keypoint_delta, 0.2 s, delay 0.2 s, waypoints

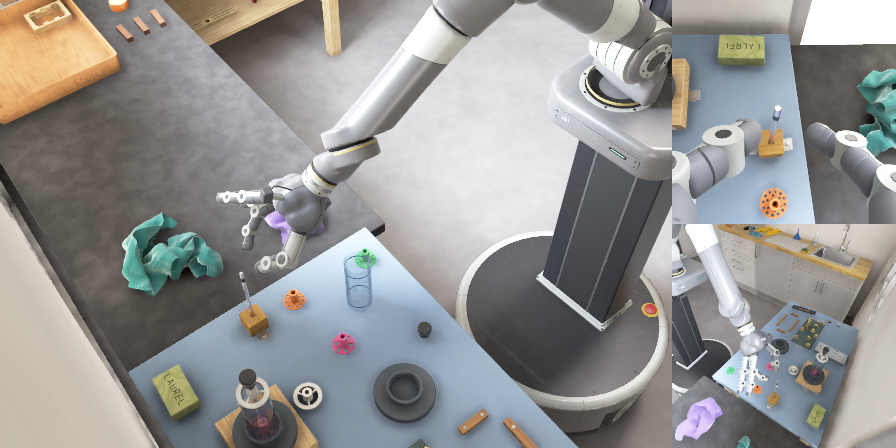R -212 1130 824, -65 70 -28, -46 -7 89, 33, tips 0 -29 175, 30 124 157, 0 27 178, -30 124 157. Base. Camera 2192, -5 79 62, 100 6 0

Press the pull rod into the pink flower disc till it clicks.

R492511499506501490499502497t500500500i500501500m500501500r500501500 B499500500
